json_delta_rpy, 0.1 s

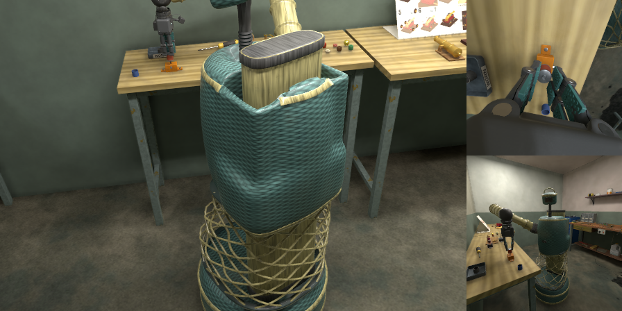R 671 -23 945, 1 0 -100, -78 63 0, 24. Base. Camera -1001 741 1631, 69 -44 -57, -57 -82 -6

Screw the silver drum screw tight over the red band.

{"arm": {"rotation": {"roll": 0.1, "pitch": 0.0, "yaw": -11.8}, "grip": 0.13}}
